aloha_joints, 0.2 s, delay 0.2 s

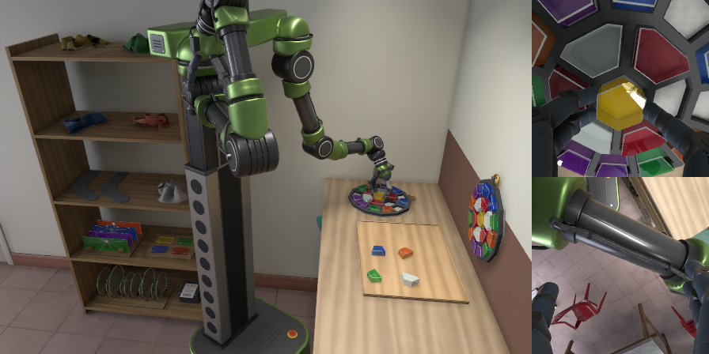R joints 29 79 129 20 115 -14, 232 -343 1566, 0 0 -100, 100 0 0, 126, tips 0 -75 146, 12 74 147, -12 74 147. L joints 72 15 67 41 -82 86, 297 645 843, 0 0 -100, 96 -28 0, 45, tips 0 31 145, 12 -30 146, -12 -31 147. Torso joints 763. Base. Camera 981 -1061 1855, -56 69 -46, 78 62 -2
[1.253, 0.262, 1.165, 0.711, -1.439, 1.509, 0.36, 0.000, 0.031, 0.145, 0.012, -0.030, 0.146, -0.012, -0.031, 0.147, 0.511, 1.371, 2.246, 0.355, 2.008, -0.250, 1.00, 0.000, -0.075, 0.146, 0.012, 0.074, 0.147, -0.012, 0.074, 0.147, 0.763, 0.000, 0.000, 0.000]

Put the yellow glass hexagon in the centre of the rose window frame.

[1.250, 0.267, 1.142, 0.713, -1.421, 1.498, 0.42, 0.000, 0.035, 0.146, 0.012, -0.033, 0.146, -0.012, -0.035, 0.147, 0.510, 1.372, 2.246, 0.355, 2.007, -0.249, 1.00, 0.000, -0.075, 0.146, 0.012, 0.074, 0.147, -0.012, 0.074, 0.147, 0.763, 0.000, 0.000, 0.000]
